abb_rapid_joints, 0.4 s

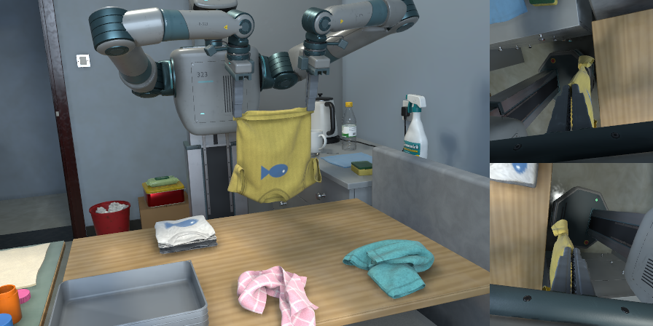R joints 108 14 -84 121 125 -86 14, 338 16 317, -26 -2 -97, -96 -5 26, 4. L joints 130 55 -109 137 130 -87 -11, 327 250 317, -26 -2 -97, 96 5 -26, 4. Torso joints 688. Base. Camera 1679 -246 478, -95 20 -23, 21 98 -5
T_ROB_R: MoveAbsJ [108.1,14.0,-84.0,120.6,124.7,-86.4,14.0], vmax, fine, tool0;
T_ROB_R: g_MoveTo 3.5;
T_ROB_L: MoveAbsJ [130.2,55.0,-109.4,137.1,130.4,-86.8,-11.4], vmax, fine, tool0;
T_ROB_L: g_MoveTo 4.2;
Set_torso [687.8];
Set_base [0.0,0.0,0.0];

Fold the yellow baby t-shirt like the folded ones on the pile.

T_ROB_R: MoveAbsJ [106.3,14.4,-85.3,115.4,122.7,-89.0,8.8], vmax, fine, tool0;
T_ROB_R: g_MoveTo 5.9;
T_ROB_L: MoveAbsJ [127.9,53.4,-111.3,131.6,127.6,-87.3,-15.5], vmax, fine, tool0;
T_ROB_L: g_MoveTo 6.2;
Set_base [0.0,0.2,0.0];
